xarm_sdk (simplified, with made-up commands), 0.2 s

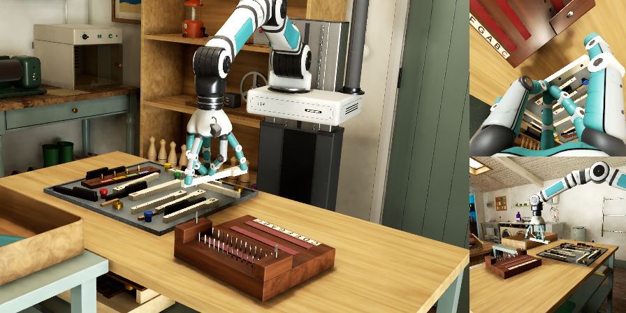R 755 89 963, 0 2 -100, -28 -96 -2, 3, tips 0 -8 144, 89 -29 145, 6 8 144, -6 8 144, -90 -29 145. Base. Camera 1895 730 1358, -86 -43 -26, -46 89 5
arm.set_servo_cartesian([754.6, 88.6, 962.5, -179.1, 0.3, -16.1])
arm.set_gripper_position(14)
arm.move_thumb(0.0, -8.5, 143.6)
arm.move_index(88.9, -29.0, 144.9)
arm.move_middle(5.8, 7.8, 144.2)
arm.move_ring(-6.0, 7.8, 143.9)
arm.move_little(-90.0, -29.2, 144.9)
base.move(0.0, 0.0, 0.0)

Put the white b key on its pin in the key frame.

arm.set_servo_cartesian([754.7, 90.2, 962.4, -179.2, 0.4, -16.1])
arm.set_gripper_position(48)
arm.move_thumb(0.0, 14.5, 125.7)
arm.move_index(89.0, -29.1, 144.8)
arm.move_middle(-7.2, -9.3, 129.1)
arm.move_ring(6.0, -9.2, 128.9)
arm.move_little(-90.5, -29.8, 144.7)
base.move(32.9, 42.5, 0.0)
